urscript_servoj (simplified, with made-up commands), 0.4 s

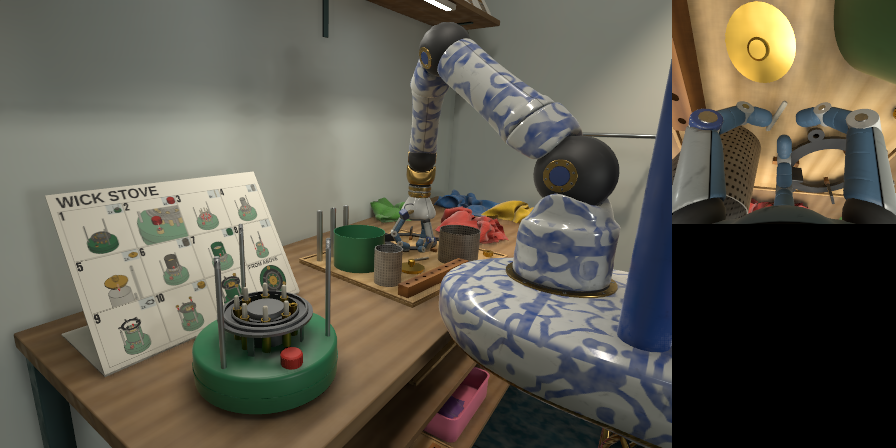R joints 12 48 -30 101 35 41 -36, 456 -266 42, 1 0 -100, 90 -43 1, 30, tips 0 -23 133, 20 12 133, -19 12 133. Torso joints 573. Base. Camera -51 717 394, 60 -76 -25, -78 -63 1
servoj([0.2051, 0.8293, -0.5268, 1.7637, 0.6150, 0.7148, -0.6257])
rq_move(202)
set_thumb([0.000, -0.023, 0.133])
set_index([0.020, 0.012, 0.133])
set_middle([-0.019, 0.012, 0.133])
set_torso([0.573])
set_base([0.000, 0.000, 0.0000])

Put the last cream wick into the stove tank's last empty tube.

servoj([0.2100, 0.8414, -0.5199, 1.7603, 0.6216, 0.7061, -0.6253])
rq_move(201)
set_thumb([0.000, -0.023, 0.132])
set_index([0.019, 0.012, 0.133])
set_middle([-0.019, 0.011, 0.133])
